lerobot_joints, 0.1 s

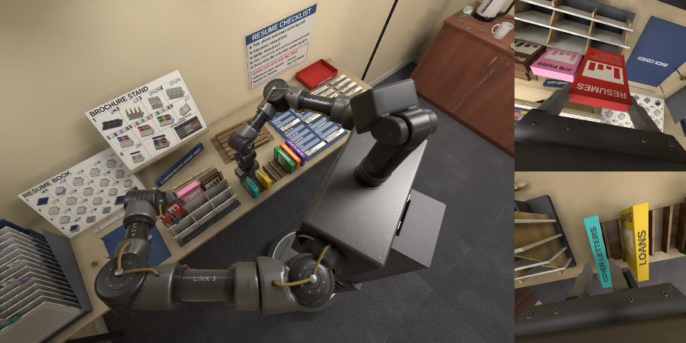R joints 78 8 -113 88 -66 -11 11, 474 -77 132, 0 -1 -100, -35 -93 1, 30. L joints 97 38 -113 93 -50 -9 123, 645 263 297, 39 -15 -91, 35 94 0, 95. Torso joints 921. Base. Camera 120 348 1184, 28 -40 -87, -85 -53 -3
{"right_j1.pos": 78.3, "right_j2.pos": 7.7, "right_j3.pos": -112.8, "right_j4.pos": 87.7, "right_j5.pos": -65.6, "right_j6.pos": -10.8, "right_j7.pos": 10.8, "right_grip.pos": 27, "left_j1.pos": 96.9, "left_j2.pos": 37.9, "left_j3.pos": -113.5, "left_j4.pos": 92.9, "left_j5.pos": -49.7, "left_j6.pos": -9.4, "left_j7.pos": 123.1, "left_grip.pos": 86, "t1.pos": 921.3, "forward.pos": 0.0, "left.pos": 0.0, "turn_left.pos": 0.0}

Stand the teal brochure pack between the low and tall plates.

{"right_j1.pos": 78.1, "right_j2.pos": 7.8, "right_j3.pos": -112.9, "right_j4.pos": 87.6, "right_j5.pos": -65.4, "right_j6.pos": -11.0, "right_j7.pos": 10.7, "right_grip.pos": 27, "left_j1.pos": 96.9, "left_j2.pos": 37.9, "left_j3.pos": -113.4, "left_j4.pos": 92.9, "left_j5.pos": -49.7, "left_j6.pos": -9.5, "left_j7.pos": 123.2, "left_grip.pos": 77, "t1.pos": 921.3, "forward.pos": 0.0, "left.pos": 0.0, "turn_left.pos": 0.0}
